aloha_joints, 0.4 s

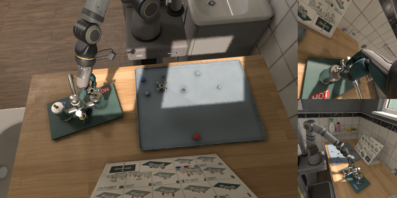R joints 64 1 28 124 11 19 -16, 411 -224 983, 0 0 -100, 87 -49 0, 9, tips 14 25 104, 13 55 105, 5 38 53. Torso joints 538. Base. Camera 747 -16 1600, -42 0 -91, 7 100 -3
[1.114, 0.018, 0.488, 2.162, 0.198, 0.330, -0.280, 0.11, 0.014, 0.025, 0.104, 0.013, 0.055, 0.105, 0.005, 0.038, 0.053, 0.538, 0.000, 0.000, 0.000]

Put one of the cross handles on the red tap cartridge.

[1.107, 0.043, 0.487, 2.175, 0.179, 0.292, -0.268, 0.00, 0.015, 0.040, 0.099, 0.016, 0.040, 0.100, 0.005, 0.038, 0.053, 0.538, 0.000, 0.000, 0.000]
